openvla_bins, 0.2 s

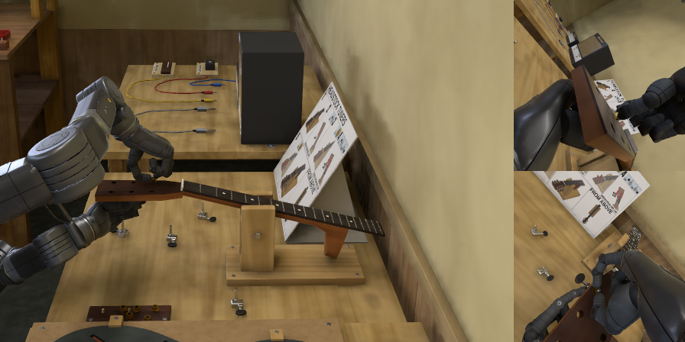R -215 25 1650, -3 92 39, 95 -9 30, 0, tips 16 35 106, 27 54 107, 7 44 66, -10 42 59, -22 41 54. L -227 45 1662, 97 -26 0, 11 40 -91, 5, tips 16 -32 124, 16 -60 125, 7 -45 62, -10 -43 56, -22 -42 51. Base. Camera 865, 2 -92 -39

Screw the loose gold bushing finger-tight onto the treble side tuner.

127 128 128 126 210 162 0 128 130 127 128 128 128 128 128 127 127 128 126 128 128 127 128 128 128 128 128 128 0 128 128 128 128 128 128 128 128 128 128 128 128 128 128 128 128 128 128
